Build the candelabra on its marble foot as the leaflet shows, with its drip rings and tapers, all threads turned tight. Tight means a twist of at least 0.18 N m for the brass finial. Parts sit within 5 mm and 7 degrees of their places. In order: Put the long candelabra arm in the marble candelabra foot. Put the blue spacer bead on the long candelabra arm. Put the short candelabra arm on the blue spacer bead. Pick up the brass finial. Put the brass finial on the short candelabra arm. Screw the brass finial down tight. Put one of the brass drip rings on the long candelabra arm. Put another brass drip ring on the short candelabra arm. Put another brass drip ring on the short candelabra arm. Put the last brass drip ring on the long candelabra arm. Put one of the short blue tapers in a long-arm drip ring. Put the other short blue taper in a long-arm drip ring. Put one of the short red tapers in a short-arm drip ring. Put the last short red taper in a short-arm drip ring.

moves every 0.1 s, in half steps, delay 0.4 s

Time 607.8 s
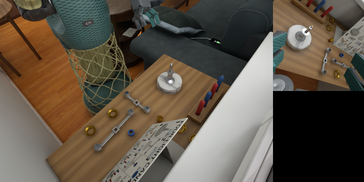C553 R507608429534567435441461429112e425489402

hold
B495500506
B482500520
B467499536
R499496510 B457498548
B456498549
R500500500 B463499540
B476499525
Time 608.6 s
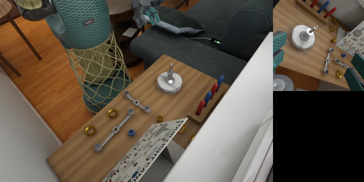C553 R508608441538568437445462426112e427489410

hold
R501502494
hold
hold
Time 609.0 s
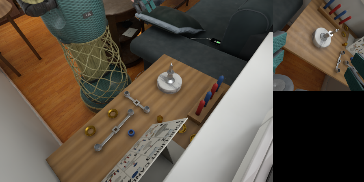C553 R506607469545567441454461420112e430489428

hold
hold
R502502498
hold
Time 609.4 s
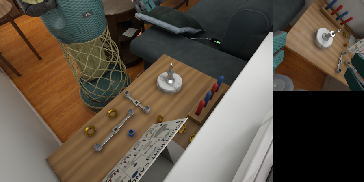C553 R506608468545568442454461420112e430489427

hold
R492510477502508500500
R482520451504518500493
R474528428506528499500
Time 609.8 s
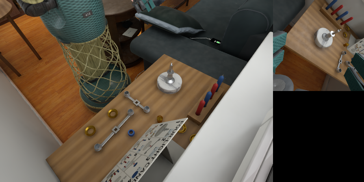C553 R506608468545568442454461420112e430489427

R468534412508534497490
R468538406508538497500
R466538405508538497496
R465538403508538495500
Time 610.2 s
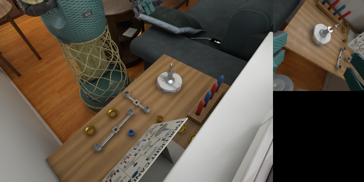C553 R503612459538569439445464425105e429491423

R463538403508538495496
R464538405508538495500
R466538405506538495495
R466538405506538495500
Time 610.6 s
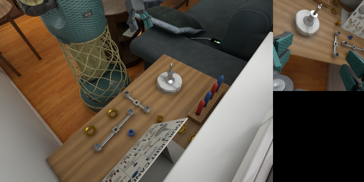C553 R496620438522573435425470441096e425496410

R466540405506538495496
R466538405505536494500
R466538405505536492496
R466538405503536492500
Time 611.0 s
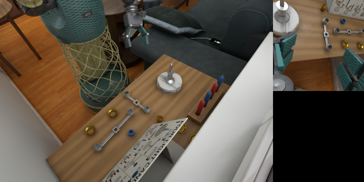C553 R488629417506576435410476464087e420502398

R466540407503536494495
R466538405503538494500
R466538405503538492496
R466538407501536490500
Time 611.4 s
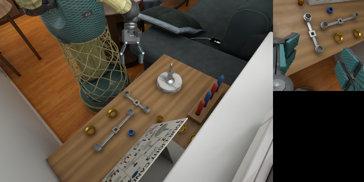C553 R481637395493579439402483489079e412509385

R466538407501536492496
R466538407501536492500e460542455
R466538405499536490496
R466538405499536490500
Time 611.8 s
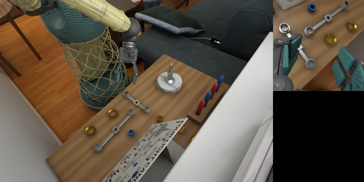C553 R474646374481581445402489517070e404517375

R468538406499534492496
R470540412497532492500
R471542420497530492500
R477538440497522494500
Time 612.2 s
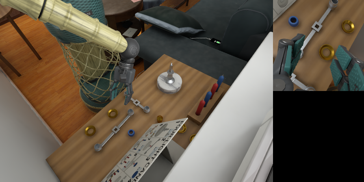C553 R467655353472583452410495544061e396526366

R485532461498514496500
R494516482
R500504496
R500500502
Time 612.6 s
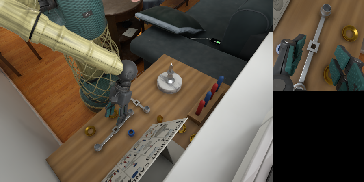C553 R461664335466585459422499562057e392534360

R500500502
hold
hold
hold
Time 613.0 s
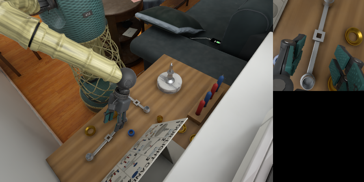C553 R460666333466585459423500564057e391536359

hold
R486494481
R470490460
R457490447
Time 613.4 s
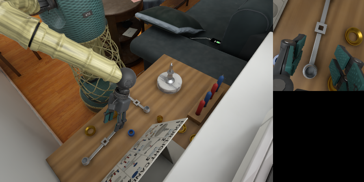C553 R460666333466585459423500564057e391536359

R453494442
R464502453500498500500
R475508468
R487508485
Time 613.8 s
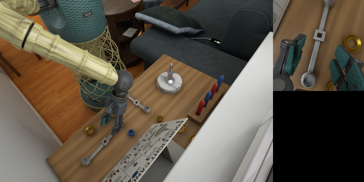C553 R454665326466585459423500564057e386536357

hold
hold
hold
hold
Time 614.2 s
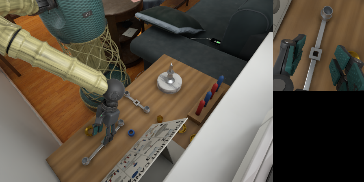C553 R449666318467585459423500563057e380537356

R498510498
R495520494500500500495
R495528492
R495532492502500502492
R494532495
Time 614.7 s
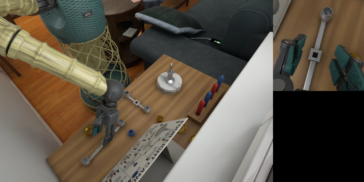C553 R449666318466585459423500563057e380537356

R496528496500498500497
R496522496
R496516498
R498508498
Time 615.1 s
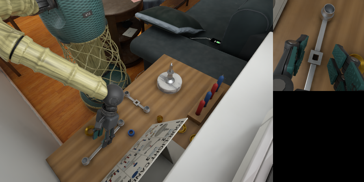C553 R447672316466585460423499563047e382542354

hold
hold
R500498502500500500476
hold
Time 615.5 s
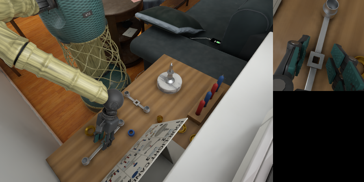C553 R447677315466585459422499563044e382544353

hold
hold
hold
hold
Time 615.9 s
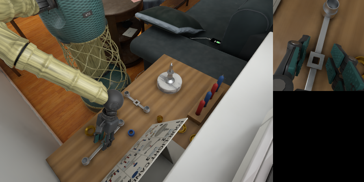C553 R447677315466585459422499563038e382544353

R502486500
R504470504500498500500
R511460511500490500500
R520458520500482500500
R530464527500474500500
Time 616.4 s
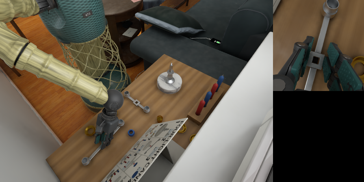C553 R447676315466585459422499563029e382543353

R539472535500468500500
R541476539500466500500
R541476539500464500500
R541478539502462500500
